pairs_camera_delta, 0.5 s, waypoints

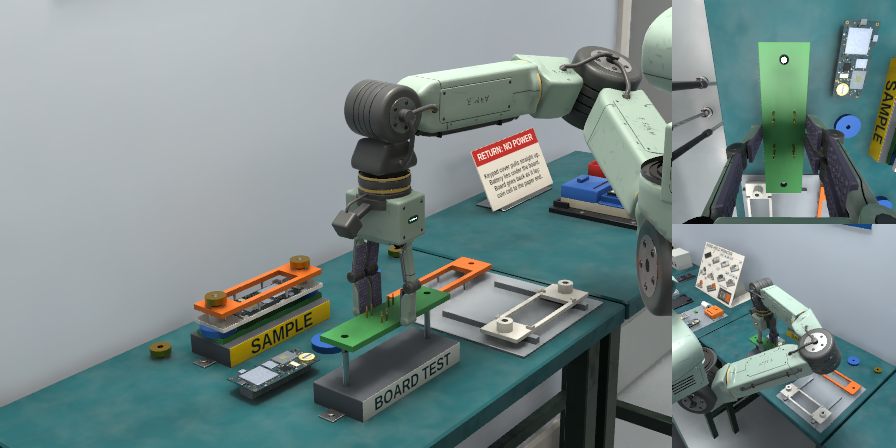R 64 100 1246, 4 95 32, -75 -19 64, 51. Base. Camera 616, -4 -94 -33

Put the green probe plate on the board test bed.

position x=+2 y=+48 z=+17 grip=-10 | base forward=+0 left=+0 turn_left=+0.0
